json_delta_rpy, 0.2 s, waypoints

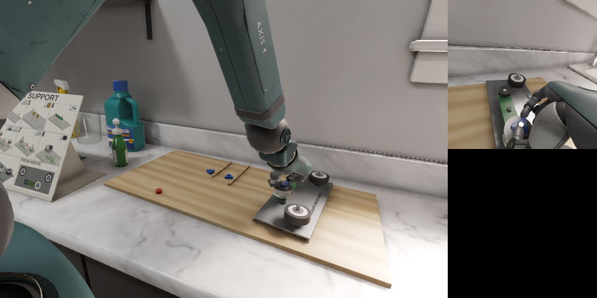R 620 -40 72, 29 35 -89, 78 -62 1, 10, tips 19 29 107, 19 63 108, 6 45 63. Base. Camera 83 -232 362, 76 55 -34, 59 -80 3

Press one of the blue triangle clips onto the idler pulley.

{"arm": {"position": {"x": 0.8, "y": 0.1, "z": -14.1}, "rotation": {"roll": 0.0, "pitch": 0.4, "yaw": 0.1}, "grip": 0.00, "thumb": {"thumb_x": 1.0, "thumb_y": 20.0, "thumb_z": -11.0}, "index": {"index_x": 2.9, "index_y": -21.0, "index_z": -12.8}, "middle": {"middle_x": 0.0, "middle_y": 0.4, "middle_z": 0.1}}}
